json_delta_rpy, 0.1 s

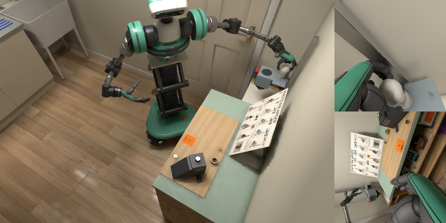R 346 -249 1103, -22 96 16, 71 27 -65, 96, tips 15 -12 123, 21 106 124, 4 106 125, -13 107 122, -28 104 102. L 398 711 1015, 10 8 -99, -51 -85 -12, 61, tips 15 -9 124, 23 -85 125, 6 -85 125, -10 -40 66, -21 -39 60. Base. Camera 1228 -334 2064, -57 14 -81, 29 95 -4

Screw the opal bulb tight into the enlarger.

{"left": {"position": {"x": 0.7, "y": -0.3, "z": -0.2}, "rotation": {"roll": -0.9, "pitch": -0.5, "yaw": 8.3}}}
